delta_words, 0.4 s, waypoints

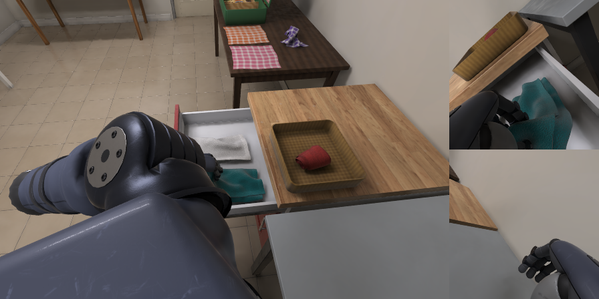R 478 437 -150, 31 90 32, 62 -44 65, 39, tips 15 20 124, 21 74 125, 4 74 125, -12 75 122, -28 77 109. L -51 699 405, 16 99 2, -98 16 -13, 9, tips 11 -38 123, 22 -60 125, 5 -63 125, -13 -59 122, -28 -58 109. Base. Head 62 52. Camera 1449, 0 79 62, 100 0 0

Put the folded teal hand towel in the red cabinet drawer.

R right 0t500500500i500500500m500500500r500500500l500500500 L left 25 down 27 near 2 tipleft 3 close 9t506483494i498511497m500506498r500503499l500500500 B500500500 E499500
